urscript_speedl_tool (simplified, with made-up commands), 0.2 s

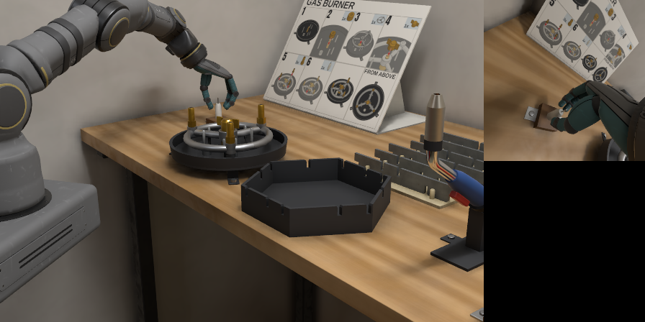R -63 355 1432, 0 100 0, 98 0 19, 23, tips 13 21 104, 17 57 105, 3 57 105. Base. Camera 1255, -1 33 94, 100 2 0

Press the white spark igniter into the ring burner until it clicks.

speedl(in_tool([-0.001, 0.000, 0.007, 0.00, 0.00, 0.00]), a=5)
rq_move(180)
set_thumb([0.000, 0.000, 0.000])
set_index([0.000, 0.000, 0.000])
set_middle([0.000, 0.000, 0.000])
set_base([0.000, 0.000, 0.00])
